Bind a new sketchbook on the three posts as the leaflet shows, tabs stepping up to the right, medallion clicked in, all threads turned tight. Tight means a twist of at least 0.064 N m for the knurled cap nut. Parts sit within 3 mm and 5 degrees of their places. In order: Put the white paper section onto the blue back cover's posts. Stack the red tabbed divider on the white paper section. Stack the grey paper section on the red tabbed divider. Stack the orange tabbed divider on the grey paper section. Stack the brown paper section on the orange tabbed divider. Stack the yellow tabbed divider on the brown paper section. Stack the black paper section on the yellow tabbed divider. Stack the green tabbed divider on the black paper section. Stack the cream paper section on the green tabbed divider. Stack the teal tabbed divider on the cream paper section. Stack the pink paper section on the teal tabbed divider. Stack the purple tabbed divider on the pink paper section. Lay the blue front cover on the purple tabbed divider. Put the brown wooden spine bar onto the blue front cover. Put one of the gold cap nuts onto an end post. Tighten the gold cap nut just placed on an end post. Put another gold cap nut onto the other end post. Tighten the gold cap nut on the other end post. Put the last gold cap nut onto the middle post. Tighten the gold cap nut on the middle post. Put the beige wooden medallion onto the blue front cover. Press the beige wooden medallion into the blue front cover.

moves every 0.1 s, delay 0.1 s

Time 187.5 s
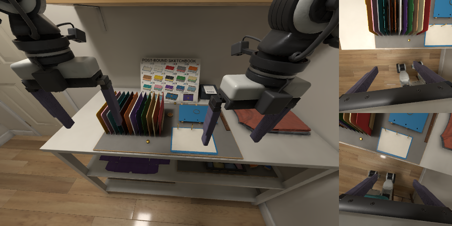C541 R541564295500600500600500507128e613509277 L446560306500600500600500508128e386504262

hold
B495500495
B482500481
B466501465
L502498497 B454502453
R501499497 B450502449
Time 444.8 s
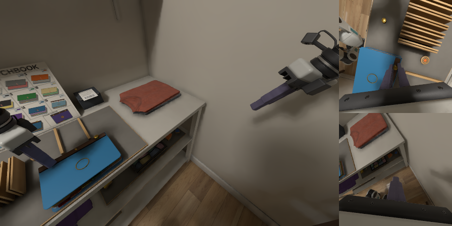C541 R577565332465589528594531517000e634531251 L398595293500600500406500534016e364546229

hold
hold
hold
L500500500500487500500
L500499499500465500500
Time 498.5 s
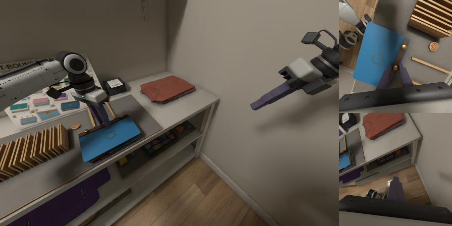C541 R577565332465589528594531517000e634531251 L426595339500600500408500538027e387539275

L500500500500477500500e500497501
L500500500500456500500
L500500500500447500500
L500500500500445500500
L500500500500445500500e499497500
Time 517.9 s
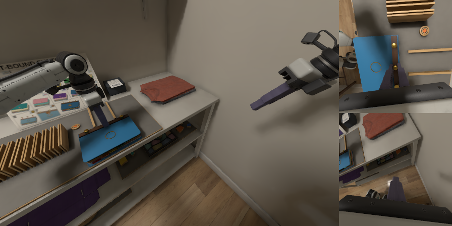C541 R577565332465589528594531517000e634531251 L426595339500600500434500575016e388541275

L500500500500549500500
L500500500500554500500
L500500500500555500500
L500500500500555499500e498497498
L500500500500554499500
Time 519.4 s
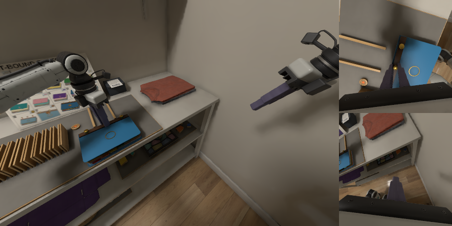C541 R577565332465589528594531517000e634531251 L426595339500600500576500435016e388539275

L499500499500554500500
L499500500500555500500e498497498
L500500500500556500500
L501500500500556500500
L501500500500555499500
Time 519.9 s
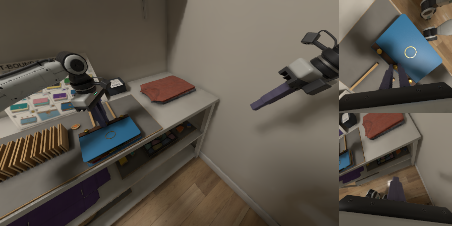C541 R577565332465589528594531517000e634531251 L426595339500600500483500401017e388539275

L500500500500555499500
L500500500500555500500e499497499
L500500500501543500500
L500500500501521500500
hold
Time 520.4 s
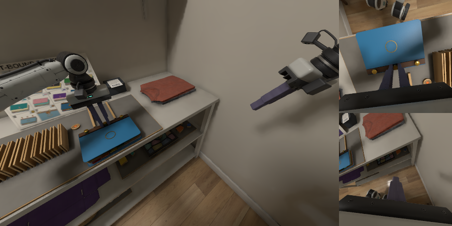C541 R577565332465589528594531517000e634531251 L426595339500600500413500451016e387538275

hold
L500500500500500500511
hold
hold
hold
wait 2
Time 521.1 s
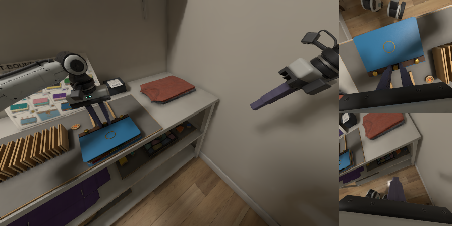C541 R577565332465589528594531517000e634531251 L426595339500600500412500453027e387538275

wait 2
L500494500
L500488500
L500483500
L499481500500499500527
L495482501500493500500
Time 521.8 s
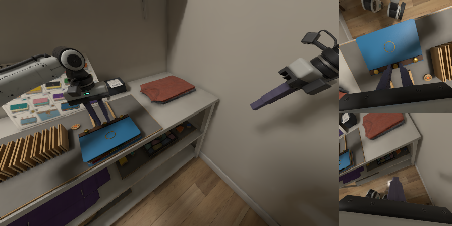C541 R577565332465589528594531517000e634531251 L426590339500600500412500452027e388536275

L491485502500485500500
L486488503500482500500
L483491503500481500500
L479494504500481500500
L477496504500481500500
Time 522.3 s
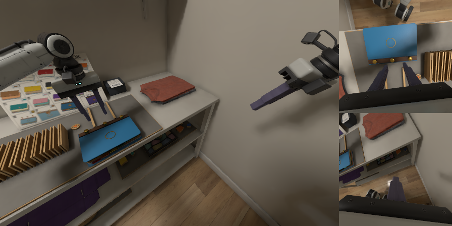C541 R577565332465589528594531517000e634531251 L419583340501600500429501429054e386534274

L475497504500481500500
L473498504500481500500e495496494
L472500504500482500500e495496494
L472502504500482500500
L472503504500481500500
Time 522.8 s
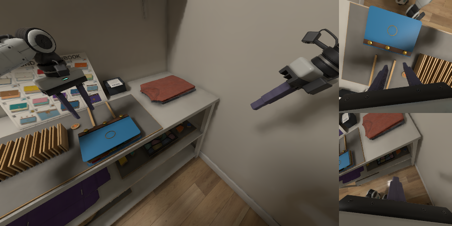C541 R577564332465589528594531517000e634530251 L405581342501600500459501409054e384532272

L473504503500481500500
L474505503500481500500
L475506503500481501500
L478508503500482501500
L482508503499482501500
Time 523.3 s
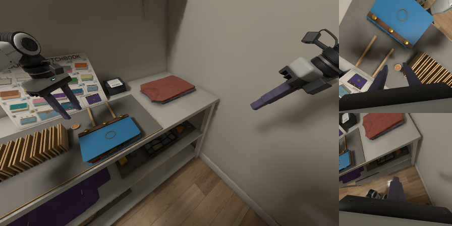C541 R577564332465589528594531517000e634531251 L390584344501600500494500400054e383533271

L485508502499482501500
L489509502500483500500
L494510501500490500500
L498509500
L500507500
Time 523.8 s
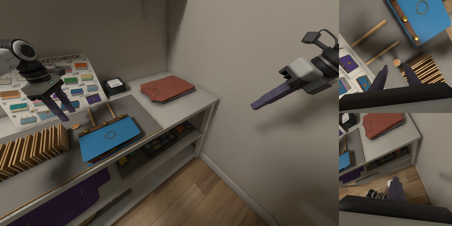C541 R577564332465589528594531517000e634531251 L384589345501600499520499402054e384535271

L500504500
hold
L500501500
hold
L500500500
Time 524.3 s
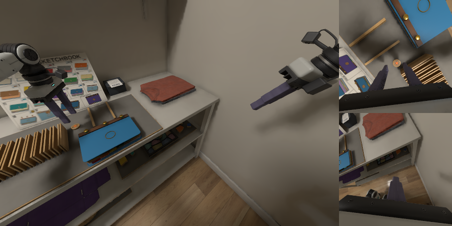C541 R577564332465589528594531517000e634531251 L384591345500600499520499402054e383536271

hold
hold
L500501499501492500500
L499502497501485500500e495498495
L498502496500483500500
L498503497500483500500
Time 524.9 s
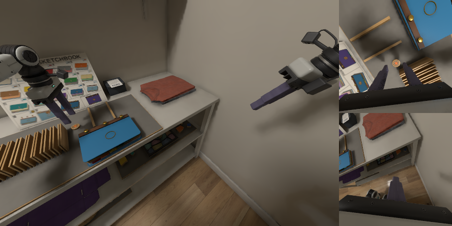C541 R577565332465589528594531517000e634531251 L384592344500600500537500407054e382536269

L499507498500490500500
L500511499500497500500
L500517500
L500521500
L500521500
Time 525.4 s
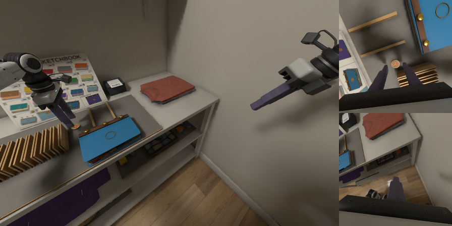C541 R577565332465589528594531517000e634531251 L384599343500600500546500411054e381539268

L500519500
L500514500
L500507500
hold
L500501500
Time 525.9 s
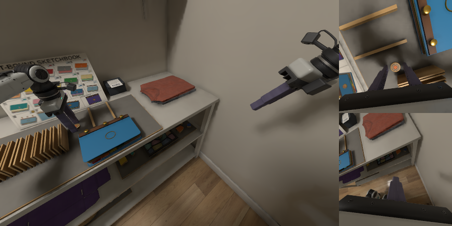C541 R577565332465589528594531517000e634531251 L384605343500600500545500411054e381542268

L500500500500500500460
L500500500500500500460
L500500500500500500460
hold
L500500500500500500460
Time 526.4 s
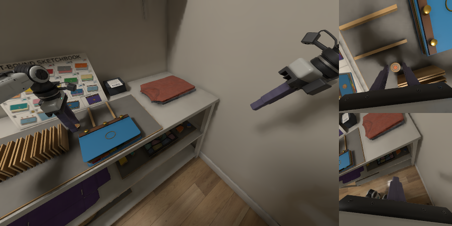C541 R577565332465589528594531517000e634531251 L384605343500600500545500411035e381542268

L500500500500500500490
L500500500500500500490
L500500500500500500490
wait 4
L500492500
L500484500
L500475500
L502470499
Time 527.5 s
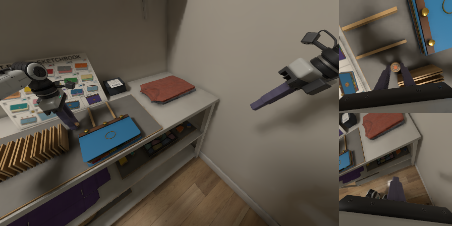C541 R577565332465589528594531517000e634531251 L384601343500600500546500411035e381540268

L512471496
L523475492500500500500e497489495
L534480488
L542484486500500499500
L547488485
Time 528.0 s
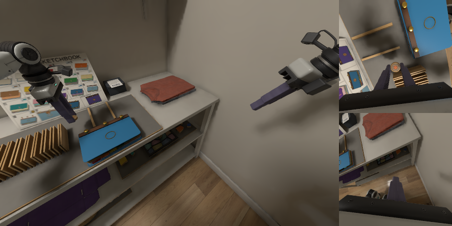C541 R577565332465589528594531517000e634531251 L395587339500600501546501411035e380535267

L549492483
L551496482
L551499482e506498507
L549501483e507497508
L545502484
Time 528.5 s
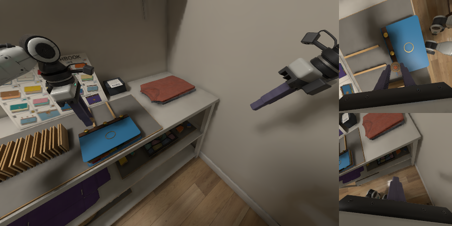C541 R577565332465589528594531517000e634531251 L422584330500600501546501411035e382534269

L538505487
L529508490499500500500
L516510494
L505511498
L501509500
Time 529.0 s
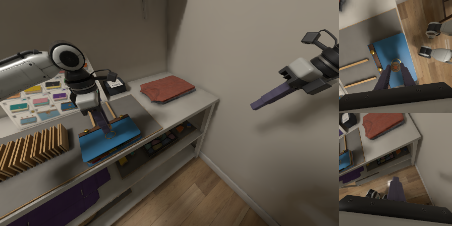C541 R577565332465589528594531517000e634531251 L437588325499600501546501411035e385536273

L500506500
L500503500
hold
hold
hold
hold
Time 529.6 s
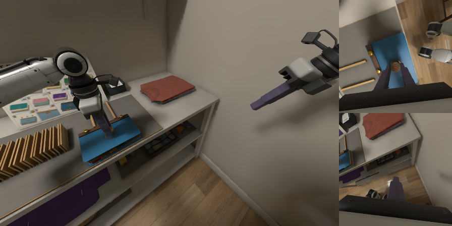C541 R577565332465589528594531517000e634531251 L437590325500600500546501411035e385537273

hold
L500501500
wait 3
L499506499
L499513499499500499500
L499512499
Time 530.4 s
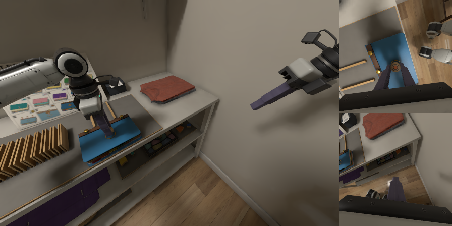C541 R577565332465589528594531517000e634531251 L437592324500600500546500411035e384538272

L500508499
L500505500
L500505500
L500504500
L500502500500500500512
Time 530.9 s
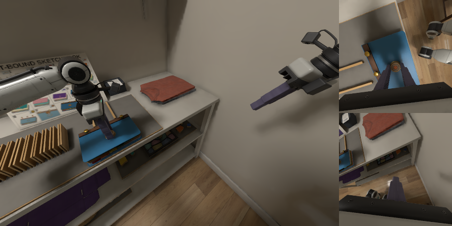C541 R577565332465589528594531517000e634531251 L437596324501600500546500411035e384540272

hold
hold
hold
L500501500
hold
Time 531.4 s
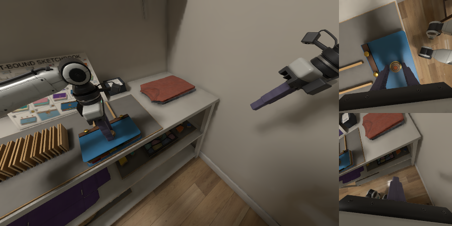C541 R577565332465589528594531517000e634531251 L437596324501600500546499411047e384540272

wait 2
L500495500
L500490500
L500491500
L500494500
hold
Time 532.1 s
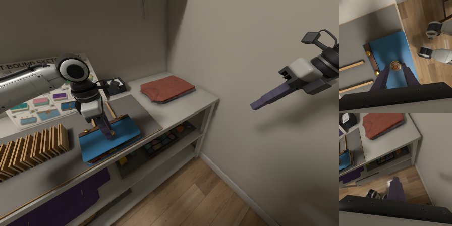C541 R577565332465589528594531517000e634531251 L437593324501600500546499411047e384539272

hold
L500500500500500500460
hold
hold
hold
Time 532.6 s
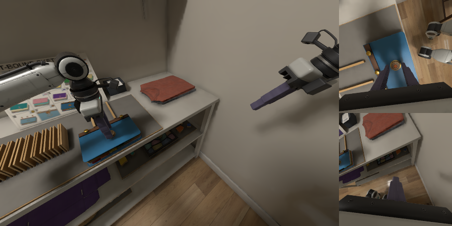C541 R577565332465589528594531517000e634531251 L437593324501600500546499411024e384539272

hold
hold
hold
L500503500
L500506500
L500507500
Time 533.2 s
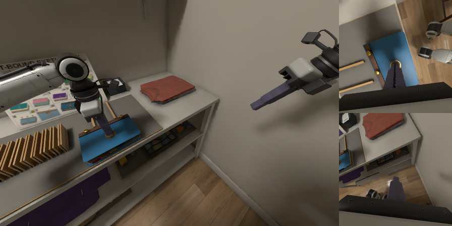C541 R577565332465589528594531517000e634531251 L437594324501600500546499411003e384539272

L500507500
L500509500
L500511499
L500513499
L499515499
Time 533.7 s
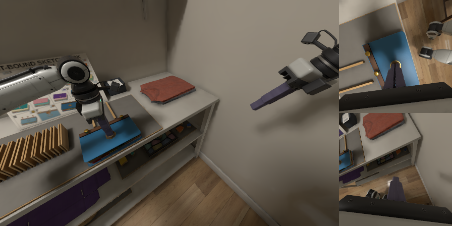C541 R577565332465589528594531517000e634531251 L437595325501600501546500411003e384540272

hold
L499513500
L499509500
L499503499
L499498499
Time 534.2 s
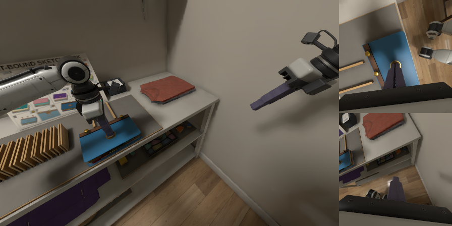C541 R577565332465589528594531517000e634531251 L437594324501600500546500411003e384540272

L499495499
L500494500e499493500
L500496500500500500540e500493500
L500498500500500500540e501498500
L500500500500500500540
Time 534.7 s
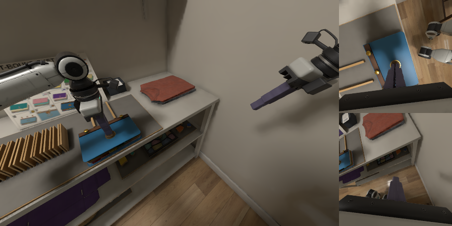C541 R577565332465589528594531517000e634531251 L437592324501600500546499411003e384538272

L500500500500500500540
L500500500500500500540
L500500500500500500521
hold
hold
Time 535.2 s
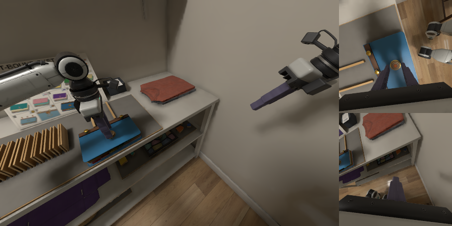C541 R577565332465589528594531517000e634531251 L437593324501600500546499411047e384538272

L500501500
L500505500
L500508500
L500508500
L500505500
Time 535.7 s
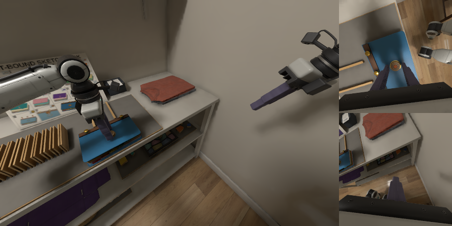C541 R577565332465589528594531517000e634531251 L437595324501600500546499411047e384539272

hold
L500501500
L500500500500500500460
L500500500500500500460
L500500500500500500460
hold
